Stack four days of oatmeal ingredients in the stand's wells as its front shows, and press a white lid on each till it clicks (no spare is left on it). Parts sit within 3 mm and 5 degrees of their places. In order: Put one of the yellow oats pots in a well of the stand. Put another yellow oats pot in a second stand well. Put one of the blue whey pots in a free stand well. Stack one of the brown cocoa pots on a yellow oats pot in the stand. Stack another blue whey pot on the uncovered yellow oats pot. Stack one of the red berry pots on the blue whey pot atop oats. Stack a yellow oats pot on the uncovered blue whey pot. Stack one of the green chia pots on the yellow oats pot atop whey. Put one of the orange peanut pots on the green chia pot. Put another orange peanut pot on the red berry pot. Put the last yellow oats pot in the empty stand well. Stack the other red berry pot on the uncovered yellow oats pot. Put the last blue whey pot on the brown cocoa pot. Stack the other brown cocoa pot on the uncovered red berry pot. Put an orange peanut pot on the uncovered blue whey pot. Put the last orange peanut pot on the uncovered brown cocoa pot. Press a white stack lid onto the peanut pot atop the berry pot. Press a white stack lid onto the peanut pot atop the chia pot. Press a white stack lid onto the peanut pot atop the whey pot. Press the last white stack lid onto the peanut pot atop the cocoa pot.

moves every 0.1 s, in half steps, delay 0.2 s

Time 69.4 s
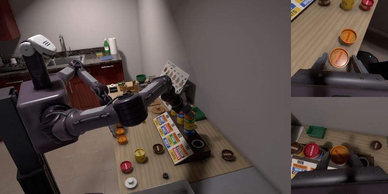C527 R552641464556577531549500413054e484575375 L448680482538577449420500440071e369593561

hold
hold
hold
L498498499
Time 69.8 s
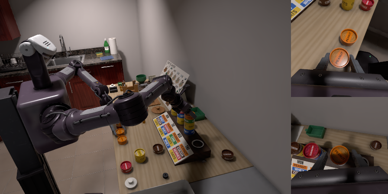C527 R552641464556577531549500413070e484575375 L449680482538577449420500440055e369593561

R498492499 L498488499500500500494
R498482499 L498476499
R494468498 L503458500500498500500
R488460495500498500500 L513442501500496500500
R480468490500492503500e494484489 L540438503500490500500e519470493
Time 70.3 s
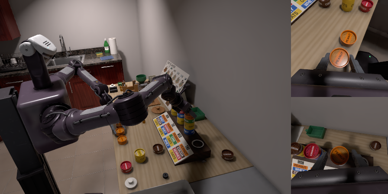C527 R553639464556577531549500413070e484574375 L449677482538577449420500440055e368592561

R469480484499488504500 L565444502500486500500e542468492
R456498477496484505500 L582448503501482498500e554472487
R446512474495480506500 L591450506501478498500e561478482
R434518469495476509500 L594452505498478499500e560476481
